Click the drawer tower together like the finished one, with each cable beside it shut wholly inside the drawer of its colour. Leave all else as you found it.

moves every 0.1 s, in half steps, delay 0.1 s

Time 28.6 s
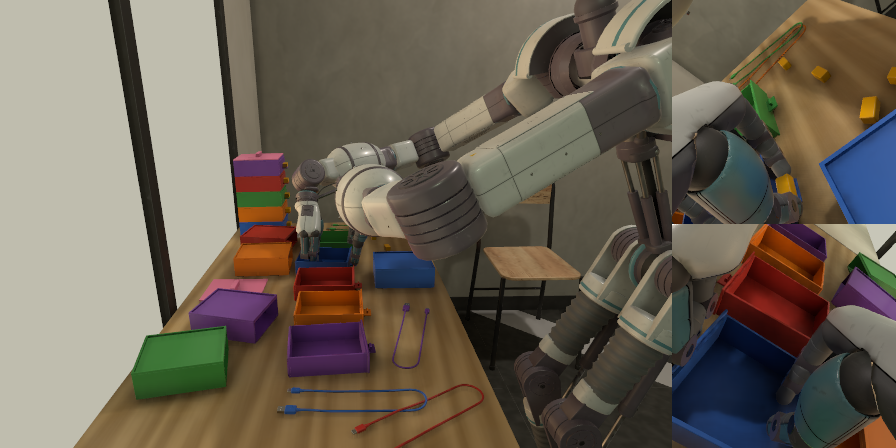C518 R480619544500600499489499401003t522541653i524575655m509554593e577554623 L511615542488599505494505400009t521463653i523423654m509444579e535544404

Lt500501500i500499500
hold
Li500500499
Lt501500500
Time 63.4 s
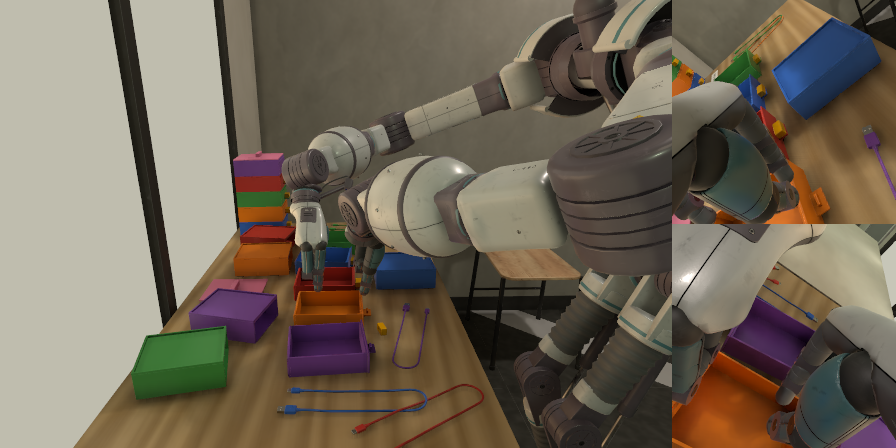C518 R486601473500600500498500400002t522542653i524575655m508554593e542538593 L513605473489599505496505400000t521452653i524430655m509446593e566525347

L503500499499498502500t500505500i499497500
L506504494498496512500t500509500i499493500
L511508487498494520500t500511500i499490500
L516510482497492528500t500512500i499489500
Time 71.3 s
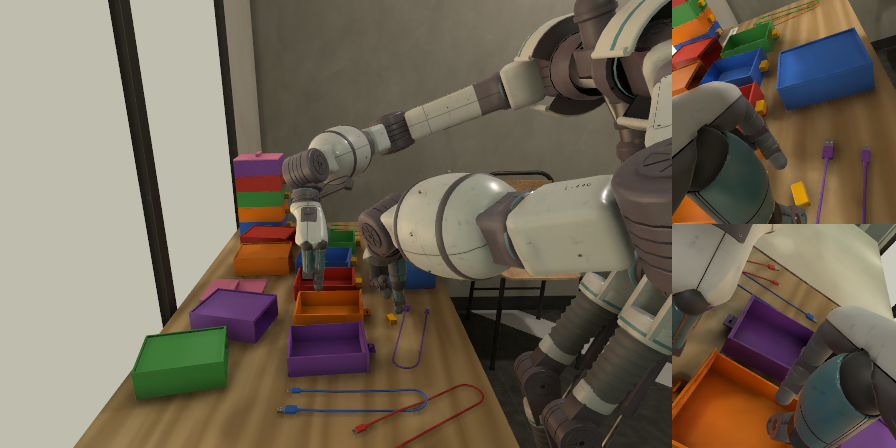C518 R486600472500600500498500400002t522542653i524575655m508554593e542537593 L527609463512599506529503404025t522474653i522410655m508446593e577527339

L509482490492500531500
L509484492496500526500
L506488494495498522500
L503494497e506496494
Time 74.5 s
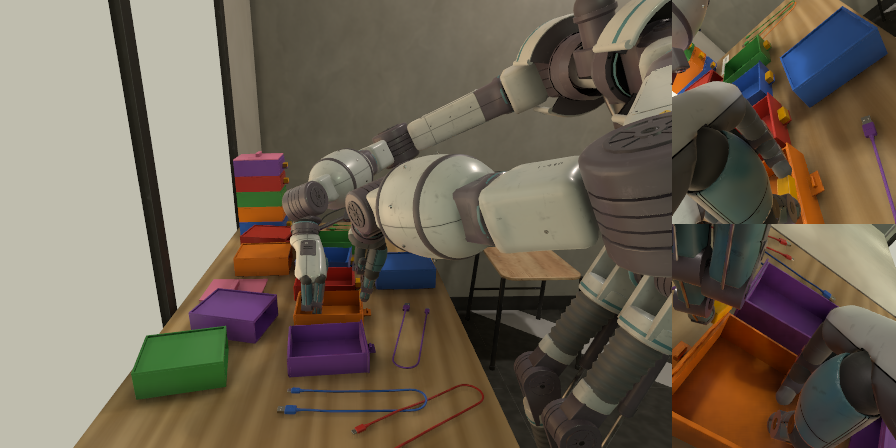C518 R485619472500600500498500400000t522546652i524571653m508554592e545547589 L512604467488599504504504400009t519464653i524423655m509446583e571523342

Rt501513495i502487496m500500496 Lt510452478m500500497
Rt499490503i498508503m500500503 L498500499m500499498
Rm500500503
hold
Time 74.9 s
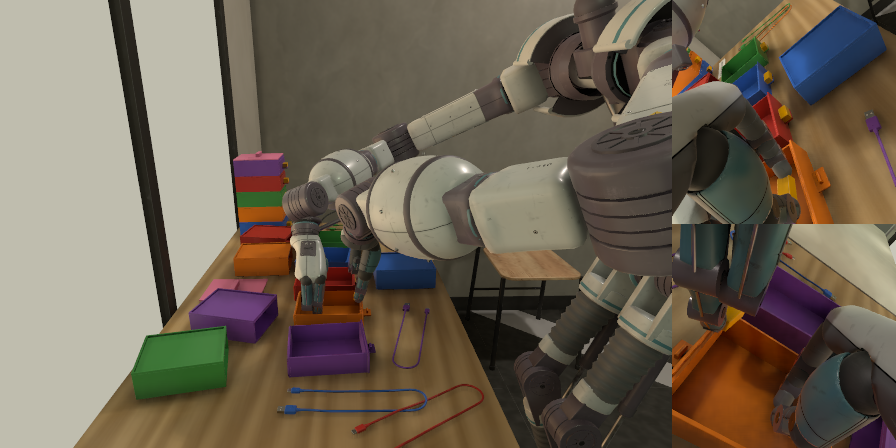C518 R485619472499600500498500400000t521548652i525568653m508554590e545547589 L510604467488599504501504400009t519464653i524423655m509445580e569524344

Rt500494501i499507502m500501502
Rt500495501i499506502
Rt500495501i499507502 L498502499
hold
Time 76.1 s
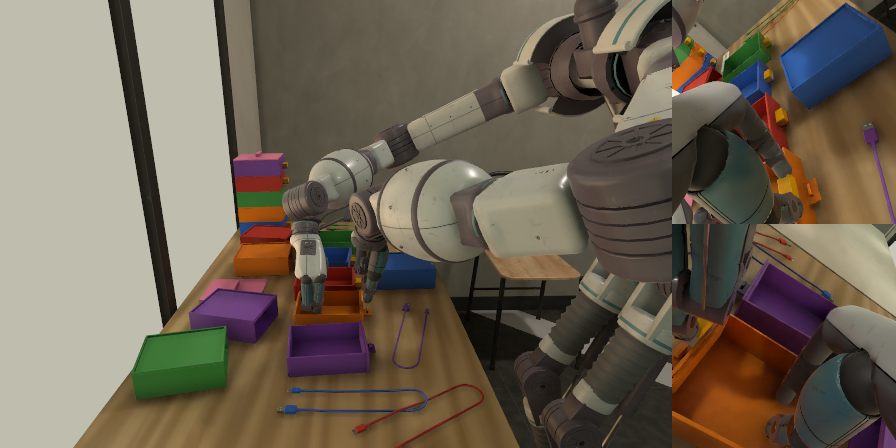C518 R485619472499600500498500400005t522540653i524575655m508555593e545547589 L515607470488599503510504401010t522464653i524423655m509444579e569525344

L501538509
Rt500501500 L495534503
Rt500502500 L496524499
L497512501
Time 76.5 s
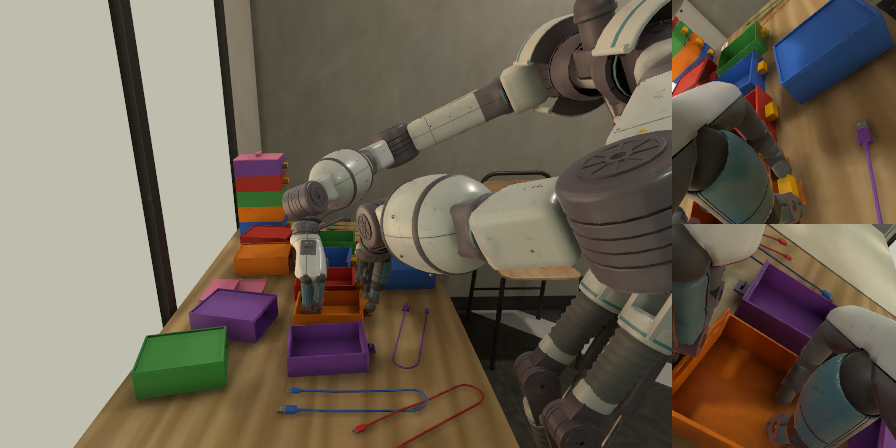C518 R485619472500600500498500400004t522540654i524575655m508555593e545547589 L516614472488599502513504401010t522464653i524423655m509444579e568529346

Rt500502499 L496506501
L495506503
Ri499504502 L497506503
Rt499499500 L499506504
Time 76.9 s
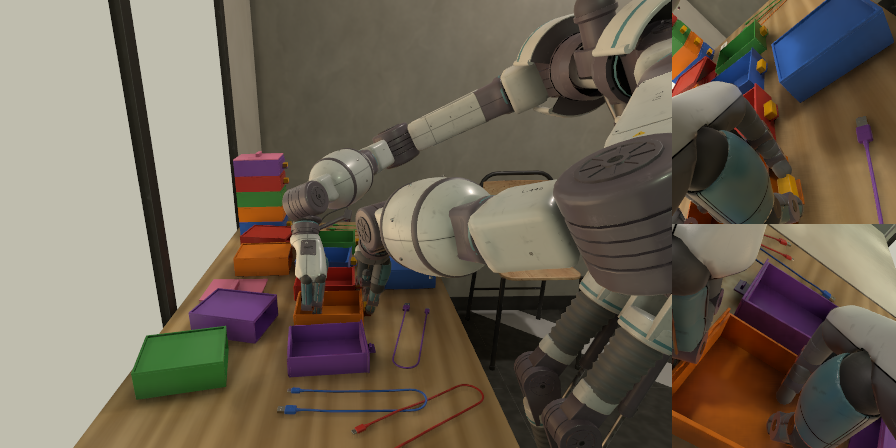C518 R485619472499600500498500400002t522543653i524575655m508555593e545547589 L515615473488599502513504401010t522464653i524423655m509444579e568529346

L501504503
L502504501
Ri499505501 L501506498
hold
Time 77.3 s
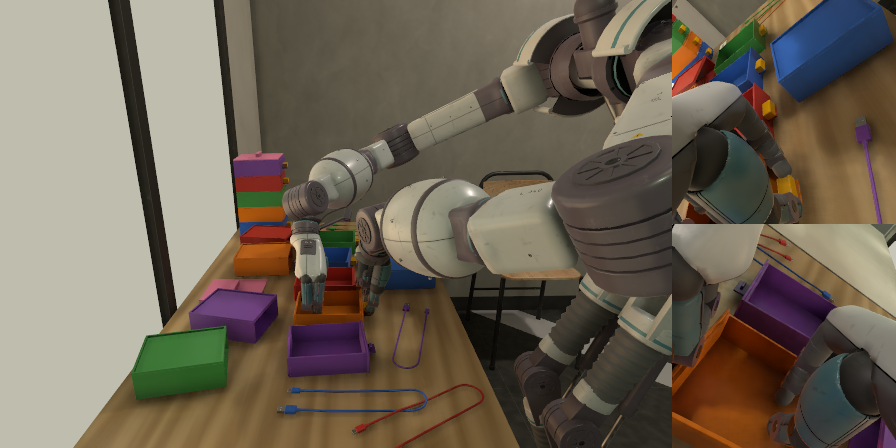C518 R485619472499600499498499400002t521542653i524574656m508555593e545547589 L516615473488599502513504401010t521464653i524423655m509444579e568530347

L498504499
Ri499505500
hold
hold
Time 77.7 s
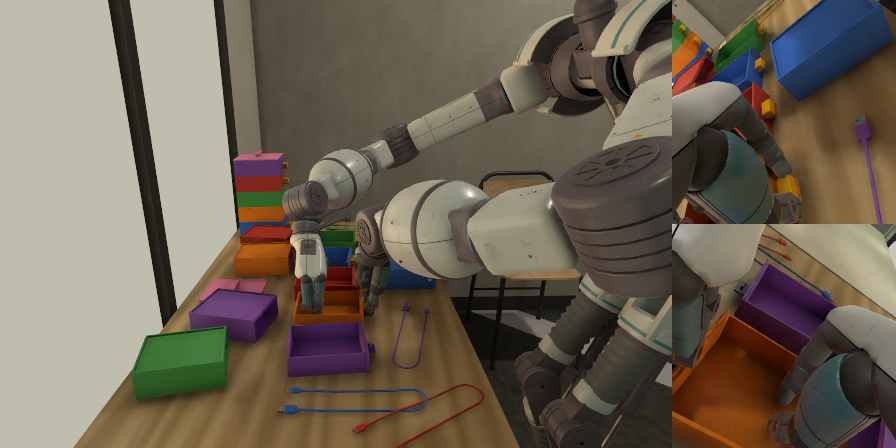C518 R485619472500600499498499400003t521542653i524575655m508555593e545547589 L515616473488599502513504401010t521464653i524423655m509444579e568530347

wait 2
Lt504474492i504527490
Lt500499500i500501500
Lt500501500i500499500
hold
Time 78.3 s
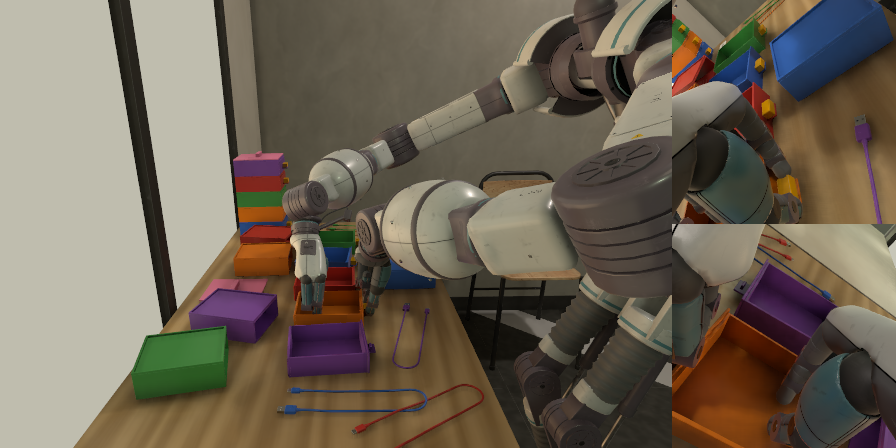C518 R485619472499600499498499400003t521542653i524575655m508555593e545547589 L515616473488599502513504401011t521465653i523423655m509444579e568530347

Lt500500499i500500499
Li500500499
Lt501504500i500496500m500500501
Lt501505500i500493500m500499504
Lt501504500i499494500m500502509
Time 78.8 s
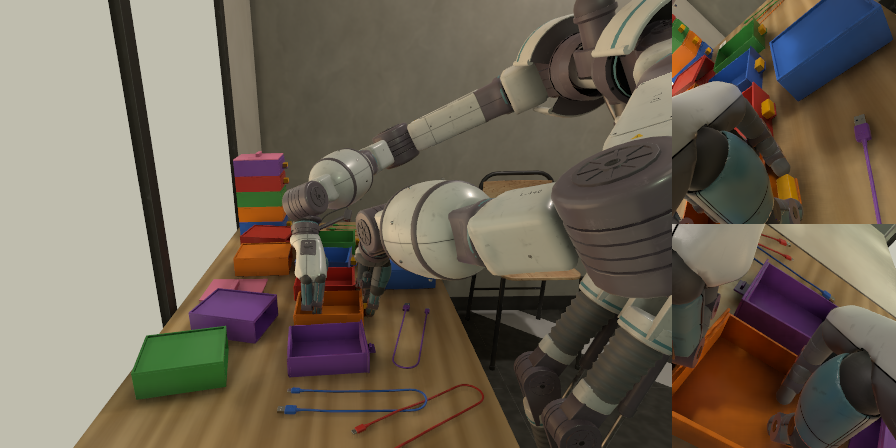C518 R485619472499600499498499400003t521542653i524575655m508555593e545547589 L515616473488599502513504401015t521467653i523419655m509444579e568530347

Ri499504501 Lt500500501i499498500m500502509
Lm500502509
Lt500498500m500501504
L498490499m500500503
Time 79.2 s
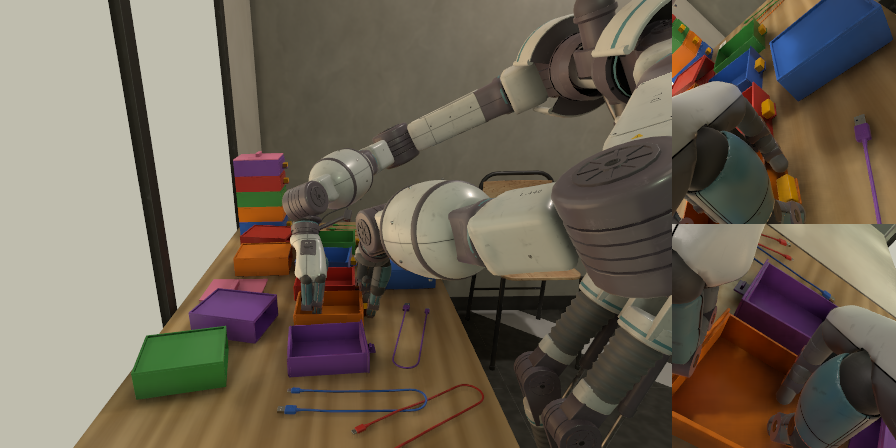C518 R485619472499600499498499400003t521542653i524575655m508555593e545547589 L515616473488599502513504401020t521470653i522414655m509446589e568530347

Ri499503501 L499474497m500499502
L500470487499502504500
L501482471495506509500
Ri499503501 L502498463492508510500
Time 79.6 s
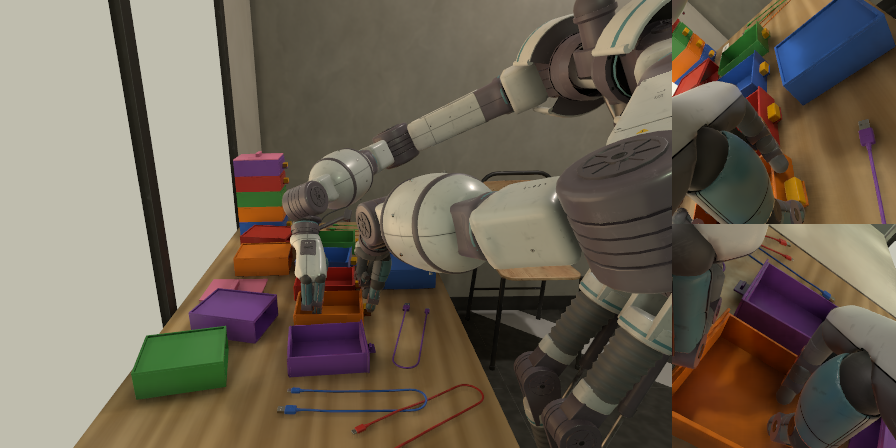C518 R485619472499600499498499400003t521542653i524575655m508555593e545547589 L515612472487599502512504401018t521469653i522414655m509446592e569528345

L499508466493508508500
L499510478496504505500
hold
L501502498
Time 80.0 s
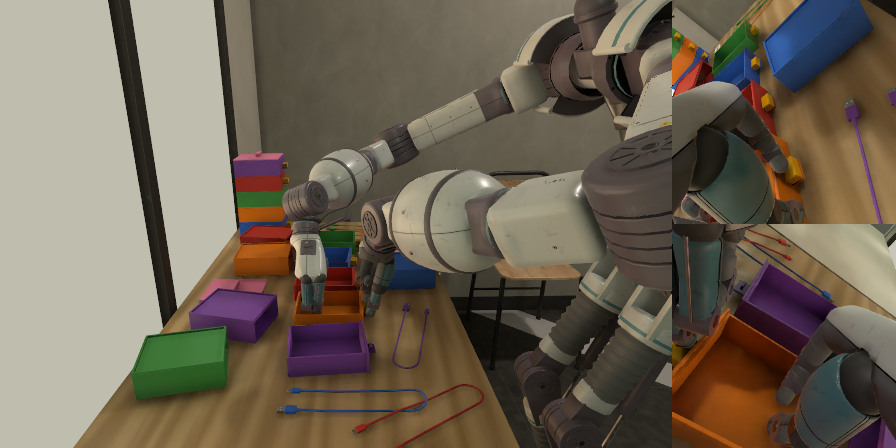C518 R485619472499600499498499400002t521542653i524574655m508555593e545547589 L515612465480598499507500400018t521469653i522415655m509445592e572526342

hold
hold
L498504499
Ri499504501 L498510499
L500514500
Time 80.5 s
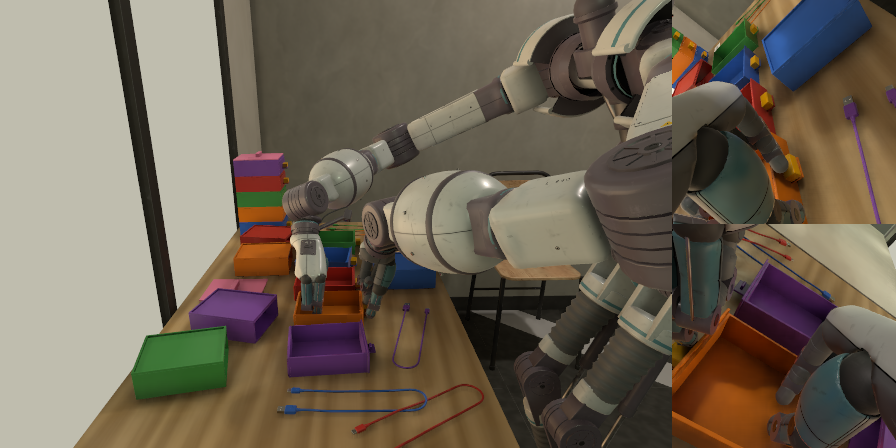C518 R485619472499600499498499400003t521542653i524574655m508555593e545547589 L515612465480598499507500400018t521469653i522415655m509445592e572526342

L500518500
L501524498
L499528496
L499530496
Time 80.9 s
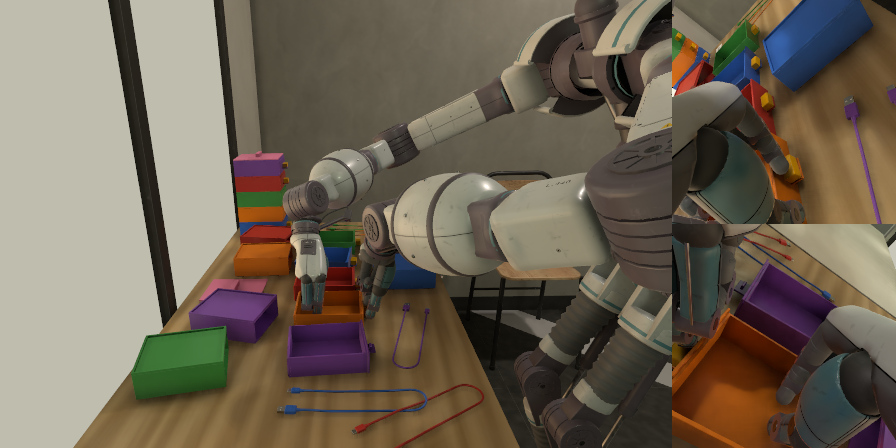C518 R485619472499600499498499400003t521542653i524575655m508555593e545547589 L515613465480598500507501400017t521469653i523417654m509445592e573527342

L499530496i500497501
Li499496501
Li499495502
Ri500502500 Li499494502
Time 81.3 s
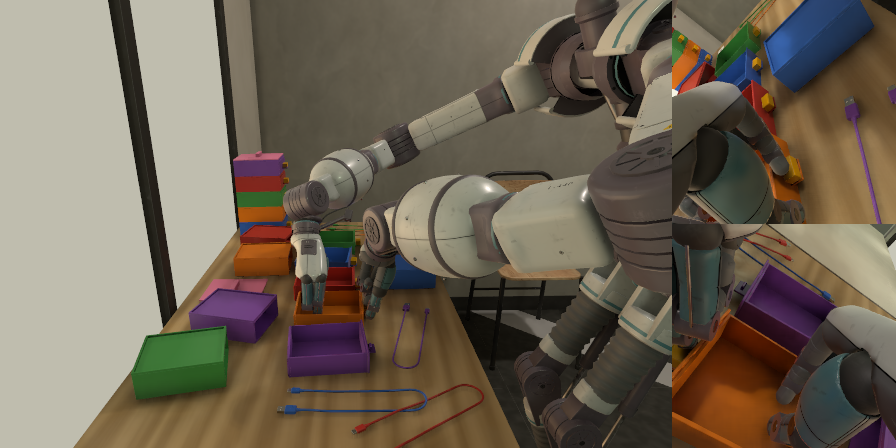C518 R485619472499600499498499400003t521542653i524576655m508555593e545547589 L515613466479598501507503400016t521469653i523418654m509445592e573527342

L500532494i499493502
L500538494
L500542494i499492502
Ri500501500 L500544494
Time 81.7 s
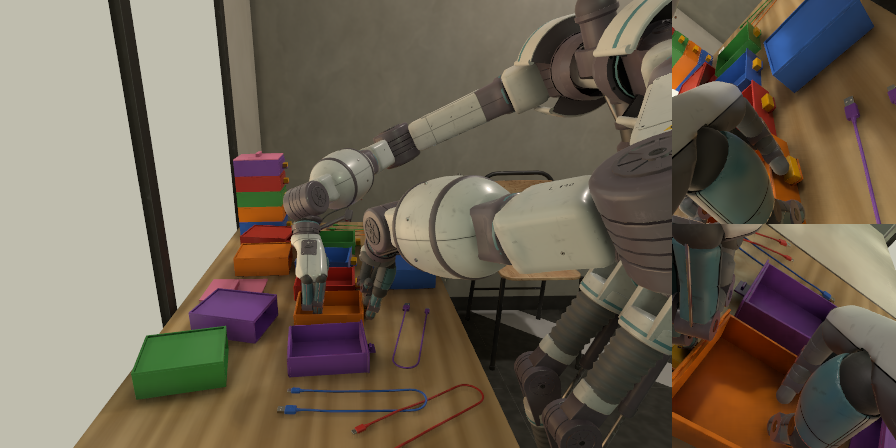C518 R485619472499600499498499400003t521542653i524576655m508555593e545547589 L515613466479598502507503400017t521469653i523418654m509445592e573527342

L500546494i499491502
L500548494i499490502
Ri500500501
Li498488503
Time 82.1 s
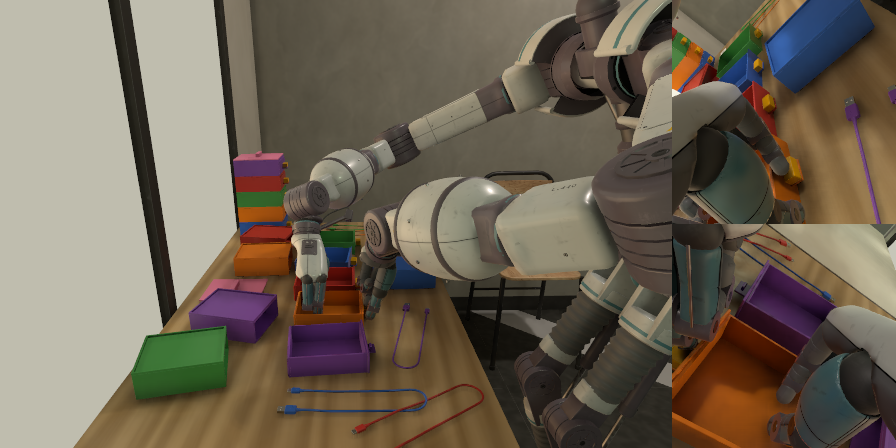C518 R485619472499600499498499400003t521542653i524576655m508555593e545547589 L515613466479598503507504400016t521469653i523418654m509445593e574528342

hold
Li498487503
Li498486503
R495500503t500498500i500502499 L500536494487502496500
R495482503 L500516494485502495500i498485503
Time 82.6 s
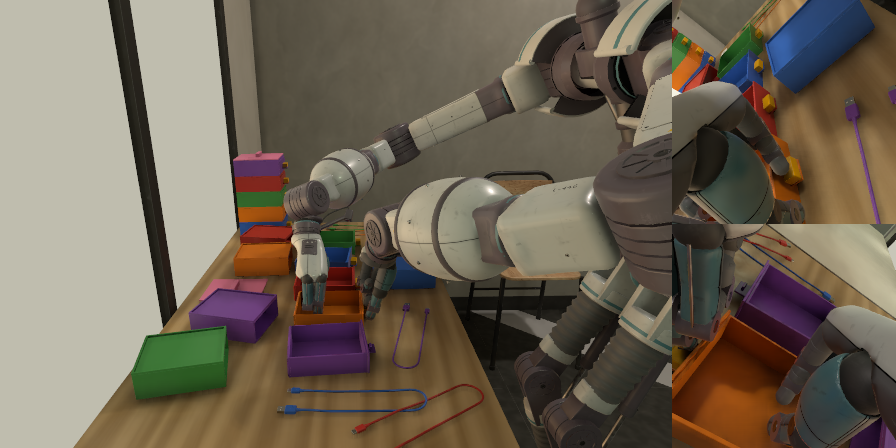C518 R485619472499600499498499400003t521542653i524575656m508555593e545547589 L515613466479598503507505400017t521469653i523418654m509445593e574528342

R495462503 L499494496484500497500t500504500i498482502
R495444503i500502500e490468511 L498470499486500497500i498482501
R497440501t501501500i500501500e491464510 L504444506490500499500t500504500i499492499
R502450501t501508498i501493498m500500498 L517430512494498498500i501507498
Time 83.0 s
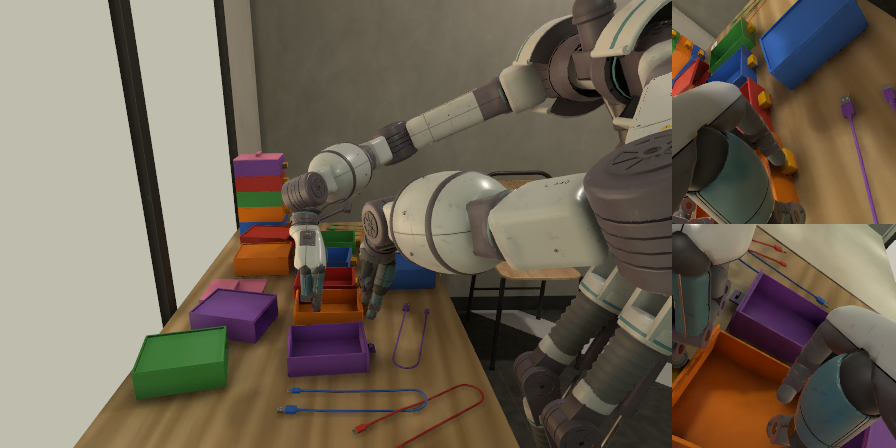C518 R484612472499600500498500400006t521540653i524577655m508555593e544544591 L515611464481598496507498400028t521472653i521400657m509445593e572526342

R504470499t500500501i499500500m500499500 L527444532498492499500i501511498
R503490499t500503500i500498500 L536470563501486498500i501510499
Rt501510497i501491497m500500497 L542492590501482496500e455534546
Rt500497500i500501501m500501500 L544502603501480496500
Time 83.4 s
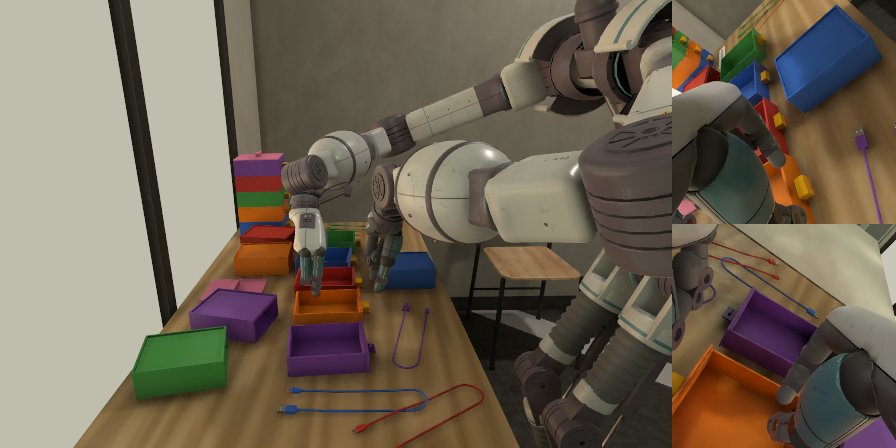C518 R485604472499600500498500400002t521542653i524575654m509554593e543540592 L521599471482598494512496401026t521473653i522408655m509445593e569524344

L544504607501480498500
Rm500500502 L547506606501480498500
L549506607502482501500e451566589
L549508605502484501500e455566597
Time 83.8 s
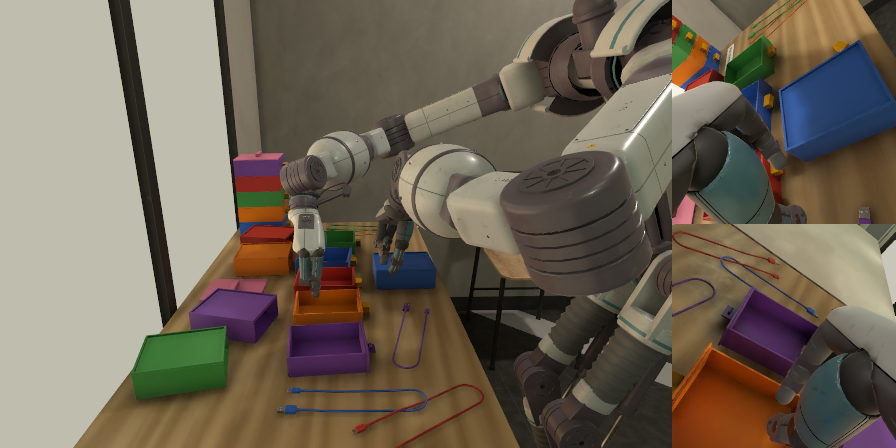C518 R485604472499600500498500400004t521541653i524576655m509555593e543540592 L530599493485599492526496404025t521473653i522410655m509445593e558536359

L547508606503484499500e460568603
L547510606503484499500e465568611
L547510606502482501500e472566617
L547510606502482501500e479564621
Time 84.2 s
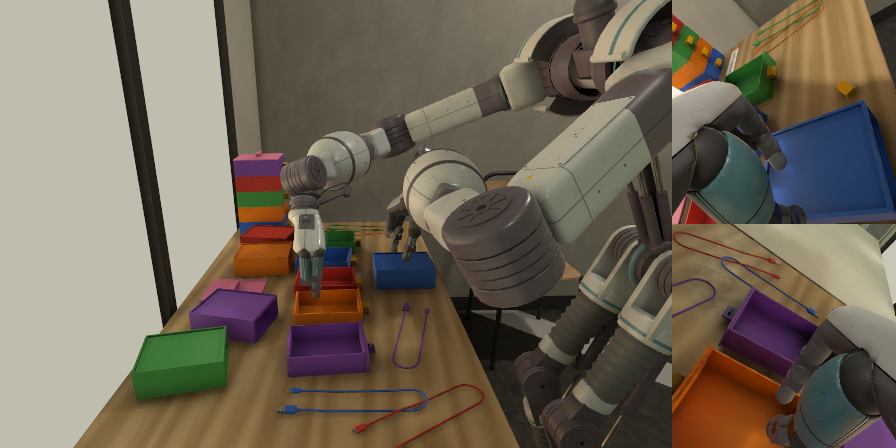C518 R485604472500600500498500400005t521540653i524576655m509554593e543540592 L540601515487599491538497408025t521473653i522410655m509445593e549550380

L546516602503482499500e489566621
L544522597503480499500e500564616
L537524584502482501500e506554601
L531522565502486501500e510540579
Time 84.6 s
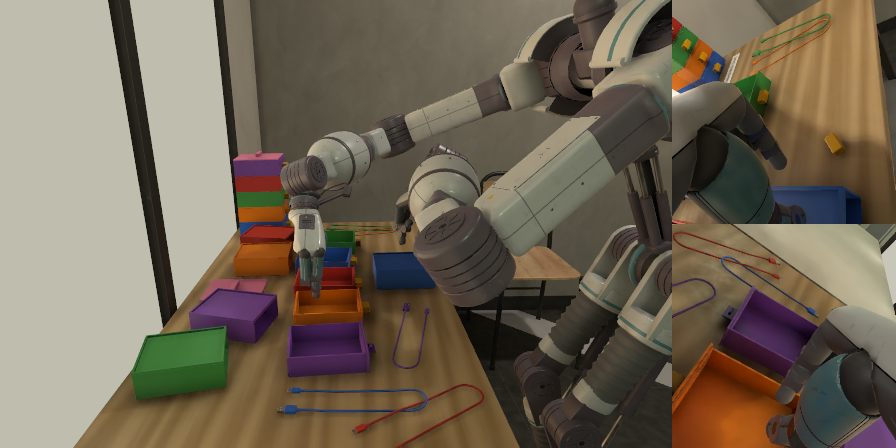C518 R485604472500600500498500400005t521540653i524576655m509554593e543540592 L549604536489599491551498414025t521473653i522410655m509445593e546563406

R500502500 L520516540502490501500
L509508518
hold
hold
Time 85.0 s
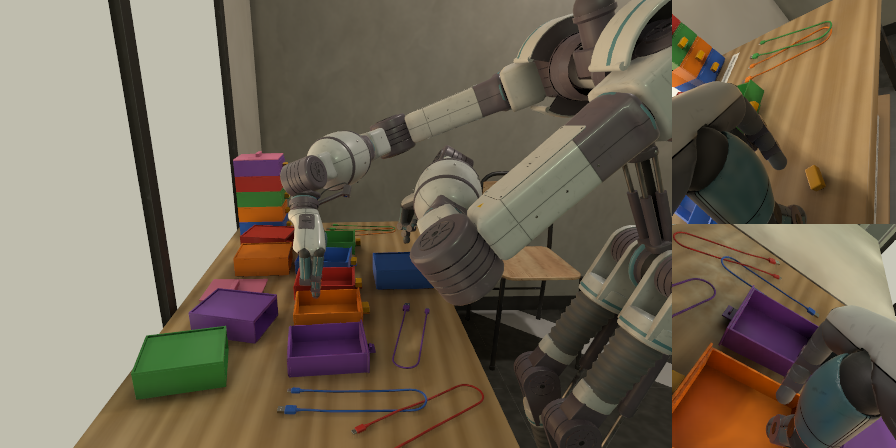C518 R485604472499600500498500400005t521540653i524576655m509554593e543540592 L553607546490599491557499418025t521473653i522410655m509445593e547569418

hold
hold
hold
hold
L502500501
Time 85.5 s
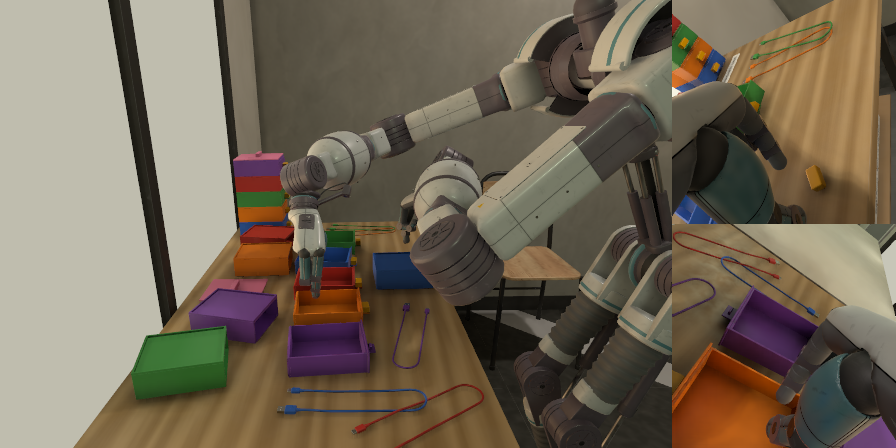C518 R485604472500600500498500400005t521540653i524576655m509554593e543540592 L553607546489599491557499418025t521473653i522410655m509445593e547569417

hold
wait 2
R501498471t500501500i500498500 L500516513504504501500
R501494439500496500500t501506499i501493498m500500499 L500530525508506503500
R501490408500494500500t500501500i500499500m500500501e468498426 L501538523508506503500
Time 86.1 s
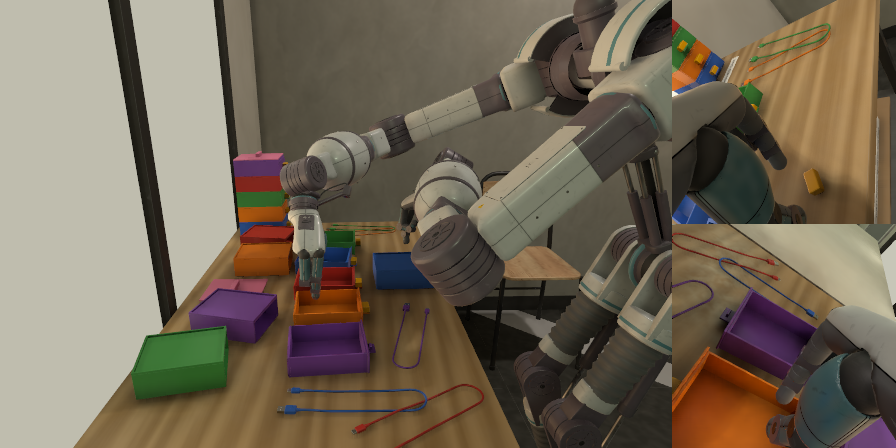C518 R485604469500600500498500400004t521540653i524575655m509554593e542540591 L553609548489599493556501417025t521473653i522410655m509445593e548570418

R499488394500494500500t500500501m500500501e463494414 L499534515506504502500
R499488388500494500500e466494406 L499530508
R502492393500494500500e472498406 L501530504i500502500
R500488410500494500500e478496419 L499530502t500497500i501505500
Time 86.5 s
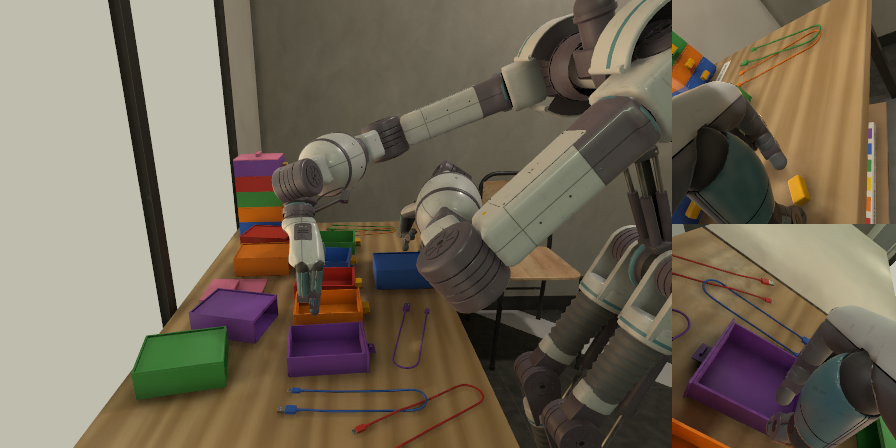C518 R485602447500600500503500400003t521541654i524574655m509554593e535539573 L553615551488599496554504416025t521473653i522410655m509445593e550573418

R502492429m500500499e485498436 L502530501
R502496461499498502500 L503518499t500496500i500505500
L500504500t500496500i500505500
Li500505500
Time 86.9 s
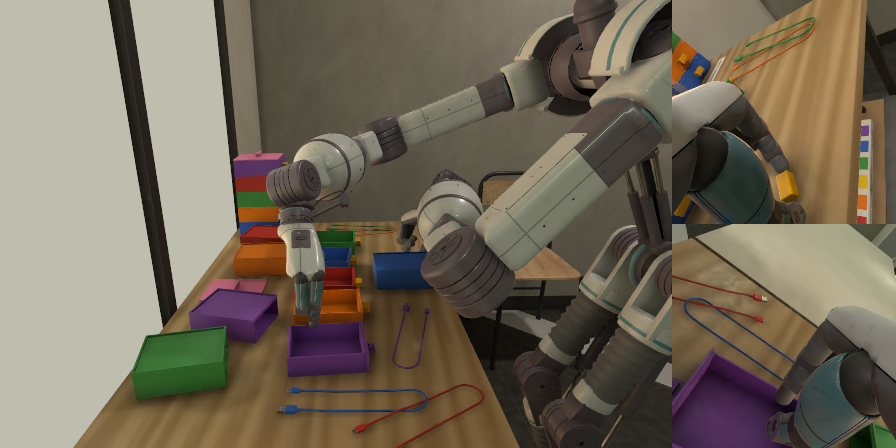C518 R485600434500600500506500400003t521541654i524574655m509554593e532539559 L553620551488599496554504416019t521470653i523416655m509445593e552575418

L499502502t500497500i501505500
Lt500496500i500505500
L498498499t500496500i500505500
L498476499t500499500i500502500
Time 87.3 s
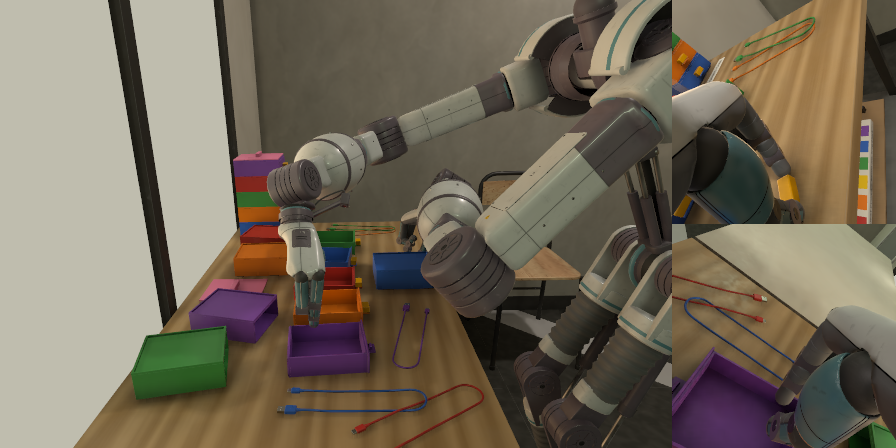C518 R485600435500600500506500400003t521541654i524574655m509554593e532539560 L553620551488599496554504416014t521468653i523422655m509445593e552575418

L498448499t502483495i503517494m500500498e482480503
L499428497t504465488i506534485m500501496e473470504
L496424488500502500500t506452478i509545475e474466496
L486440460500506500500t506453479m500500496e480464460
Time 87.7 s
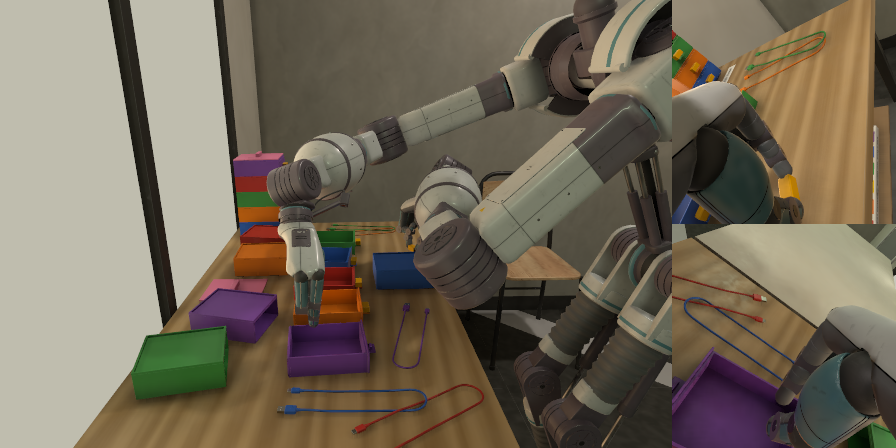C518 R485600435500600500506500400003t521541654i524574655m509554593e532539560 L553609551487599497554504416010t521465653i526424655m509446590e549571418

L473460428500508500500t508453479i507545475m500500496e487460418
L465480402501510498500m500500496e500456386
L461492390501512498500t511454479m500500496e511452371
L459500387500512500500e521446366
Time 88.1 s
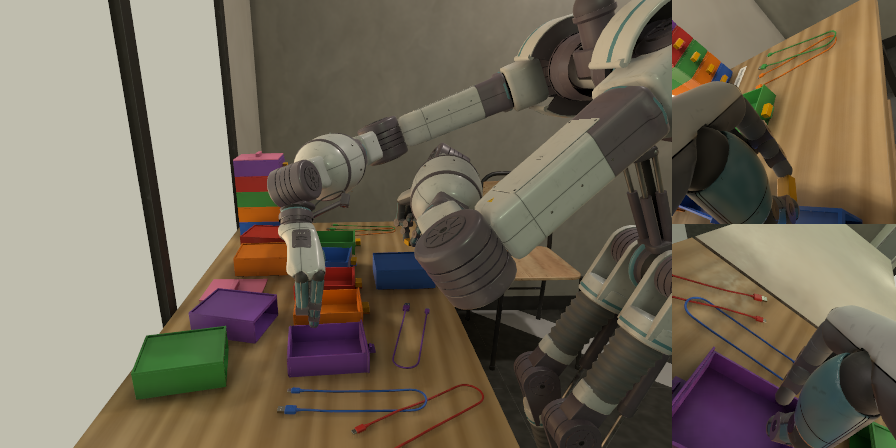C518 R485600435500600500506500400003t521541654i524574655m509554593e532539560 L547601535487599498548504412009t517464652i525424654m509446585e547563403

L461502390500512500500m500500496
L461500390499512497500
L461502390499512497500t511454479m500499497
L461502390501512498500e545430389
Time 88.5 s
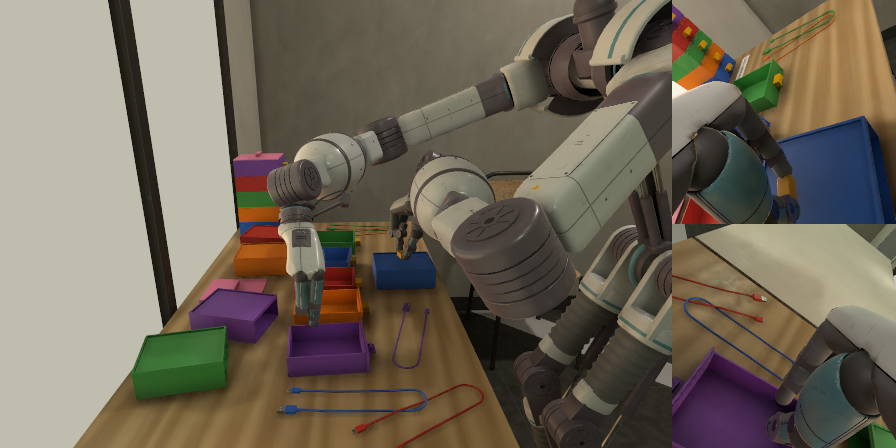C518 R485600435500600500506500400003t521541654i524574655m509554593e532539560 L539601512487599499540504408009t518464652i525424654m509446581e553552376

L459502389500512500500e548424394
L459502387500512500500
L461506388499512497500
L461506390499514497500
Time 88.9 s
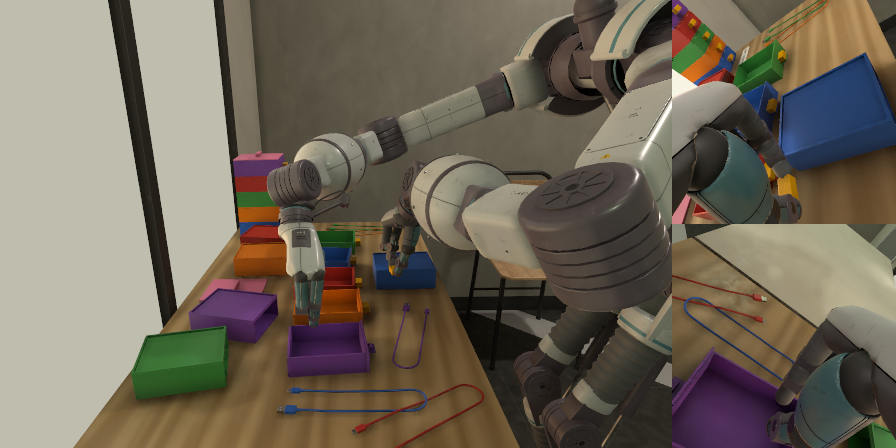C518 R485600435500600500506500400003t521541654i524574655m509554593e532539560 L531602489487599500532505405010t520465653i524424654m509445580e563537354

L458504391500514500500
L459506389500512500500e554436440
L461506390500512500500e551442449
L461506390498512499500e548450457
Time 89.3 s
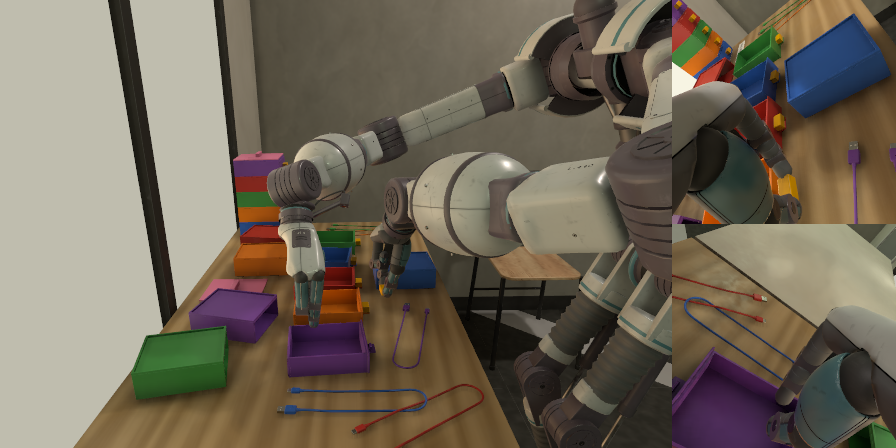C518 R485600435500600500506500400003t521541654i524574655m509554593e532539560 L523603466487599502522505403010t520465653i524424654m509445580e575523339

L461508390499512497500t510453478m500499499
L460506392499512497500
L464508398498512499500
L470506412500510500500
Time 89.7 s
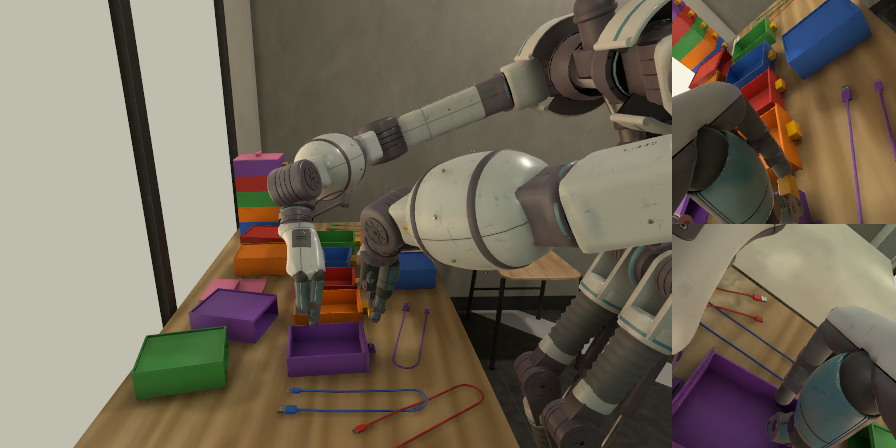C518 R485600435500600500506500400003t521541654i524574655m509554593e532539560 L515604443488599502514504401010t521465653i524424654m509444579e586515331

L476504433500508500500
L487502462
L494500487
hold
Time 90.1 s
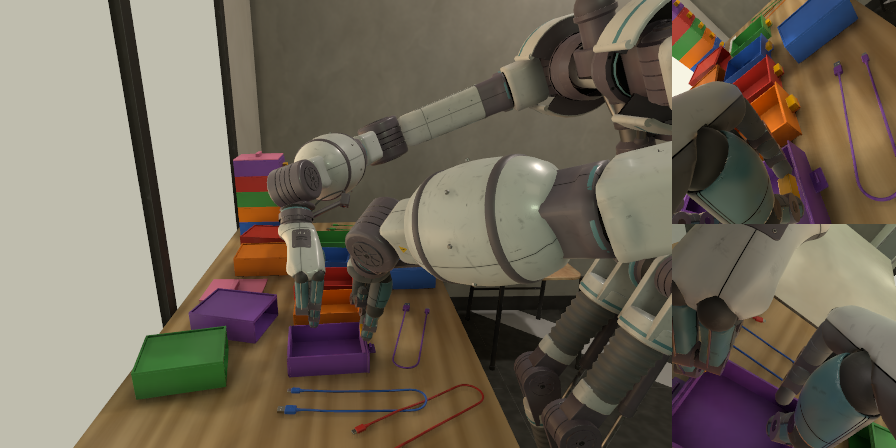C518 R485600435500600500506500400003t521541654i524574655m509554593e532539560 L511605431487599504509505401010t522465653i524424654m509444579e591514328

hold
R500520500 L514506515498496499500
R502542501 L525512527500492500500e496496501
R504558501 L524522529500492500500
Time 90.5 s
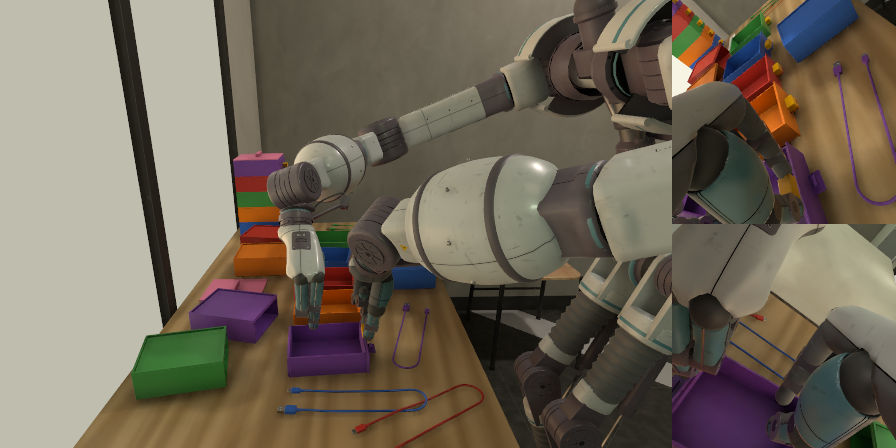C518 R485603435500600500506500400003t521541654i524574655m509554593e532539560 L513606433488599502511504401010t522465653i524424654m509444579e591514328

R502556501 L512526521
R502550501500498500500 L506534515500498500500
R502540501e507514492 L498536506
R500528500 L496526501
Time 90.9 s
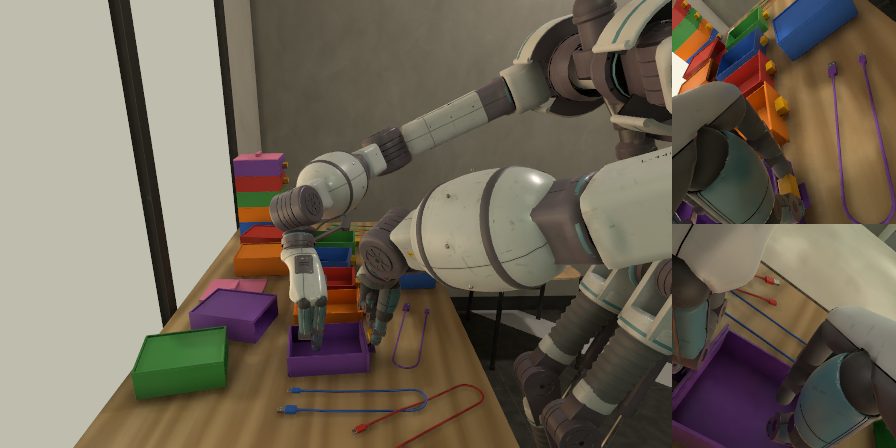C518 R486614435500600500506500400003t521541654i524574655m509554593e534546558 L515612437488599502514504401010t522465653i524424654m509444579e589516329

R501522498 L497514501
R502522501 L498510499
R500520500 L496504501
R500512500 L495502503
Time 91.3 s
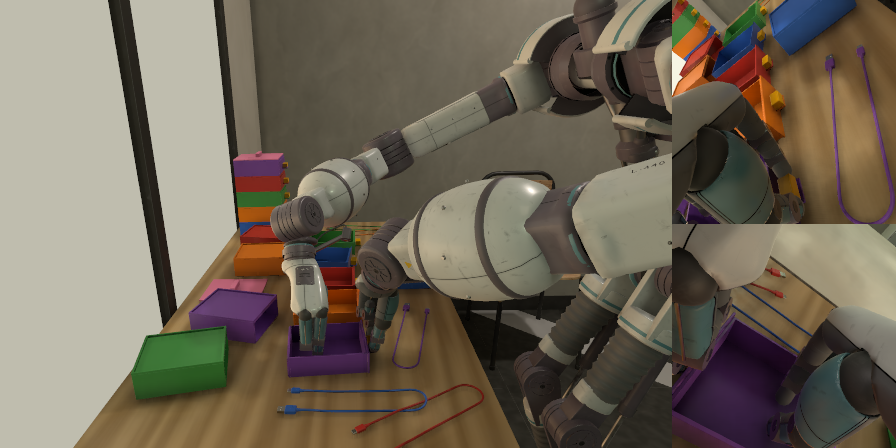C518 R486619435500600500506500400003t521541654i524574655m509554593e535548557 L514615437487599502514504401010t522465653i524424654m509444579e588517330

L499504504
Rt500501499 L501504503
Ri500502500 L504502501
L502502501
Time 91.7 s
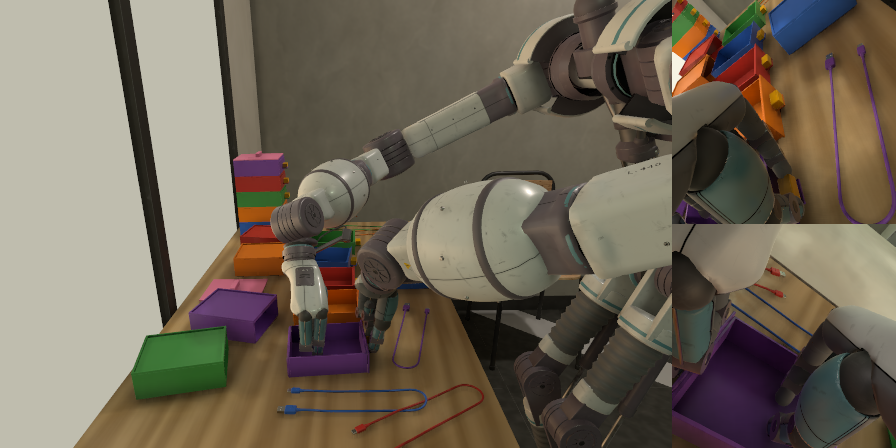C518 R486619435500600500506500400002t521541653i524573655m509554593e536548557 L514615438487599502514504401010t522465653i524424654m509444579e587518331

L499504497
Ri499503501
Rt500501500i500502500
Rt501507498i501495498m500500498
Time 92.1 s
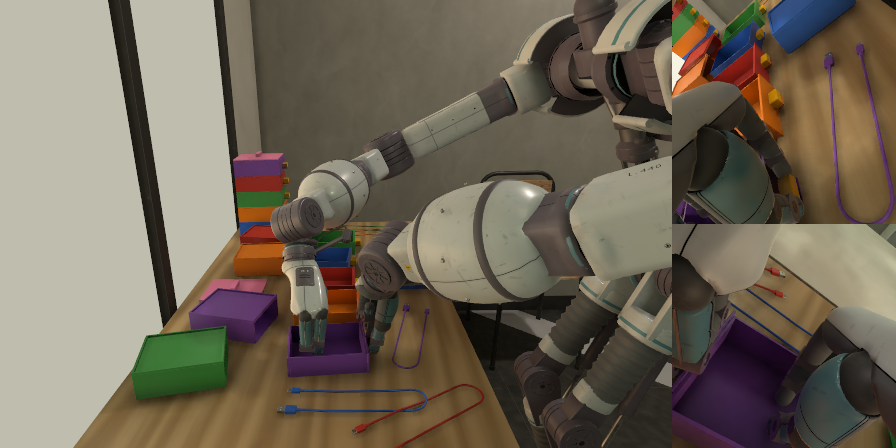C518 R486619435500600499506499400001t522542653i524573654m509554593e536548557 L514616438487599502514504401010t522465653i524424654m509444579e588518331

R499508502t500499501i500502501m500500501
Rm500500501
Rt499495501
Ri499505502
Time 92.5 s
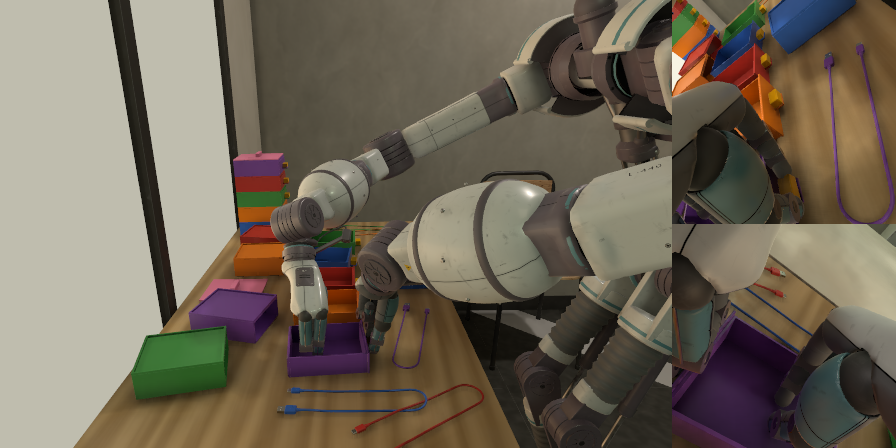C518 R486619435500600500506500400000t522544653i525572654m509554593e536548557 L514616437487599502514504401010t522464653i524424654m509444579e588518331

Rt499496501
Ri498506502
Rt500501500 L498498499
Ri498507501
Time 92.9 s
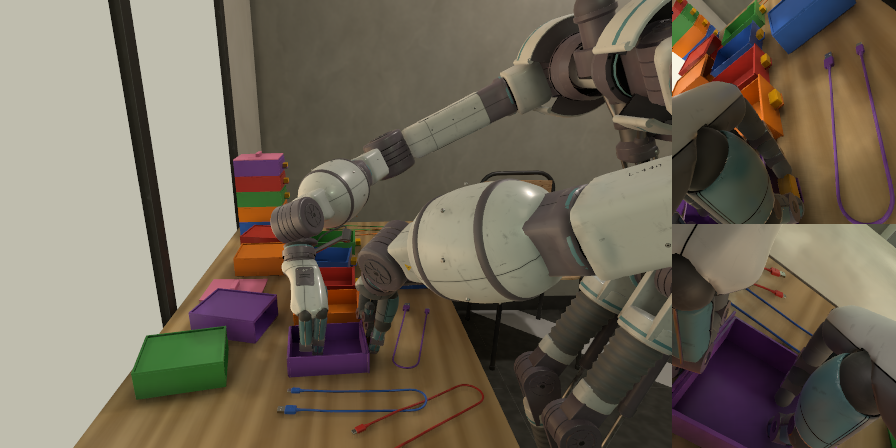C518 R486619435500600500507500400003t521540654i524572655m509554593e536548557 L514616437487599502514504401010t522465653i524424654m509444579e588518331

hold
hold
Ri499506501
Lt503475492i504525491
Lt500499500i500501500
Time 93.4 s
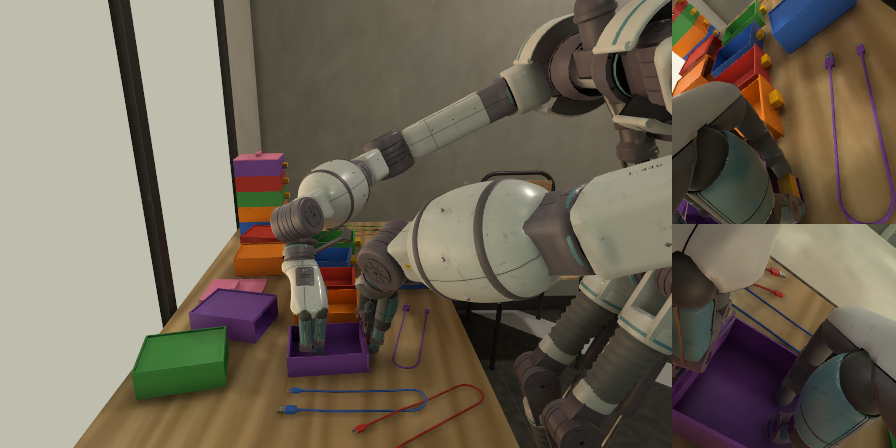C518 R486619435500600499507499400003t521541653i524574655m509555593e536548557 L514616437487599502514504401010t522465653i524424654m509444579e588518331

Lt500501500i500499500
hold
Lt500500499i500500499
hold
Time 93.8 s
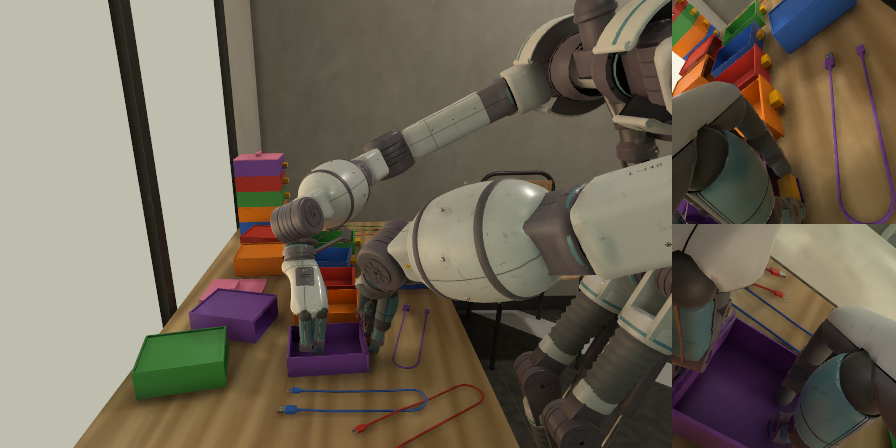C518 R486619435500600499507499400003t521541653i524574655m509555593e536548557 L514616437487599502514504401014t522467653i524421655m509444579e588518331

Lt500504500i499496500m500500501
Li499494500m500501506
Li499494500m500500507
Lt500500501m500500507
Li500499500m500499505
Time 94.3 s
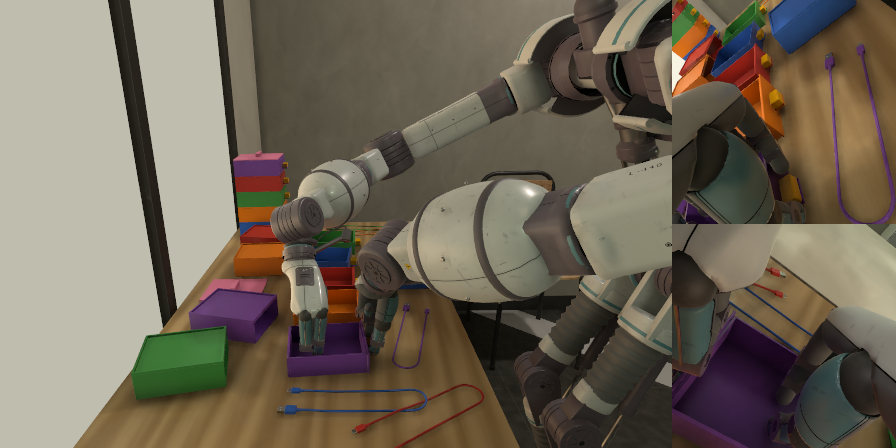C518 R486619435500600500507500400003t521541653i524574655m509555593e536548557 L514616437487599502514504401020t522471653i523416655m509445584e588518331

Lt500498500m500500503
L498492499m500500503
L499476497
L502470488497498503500m500500502
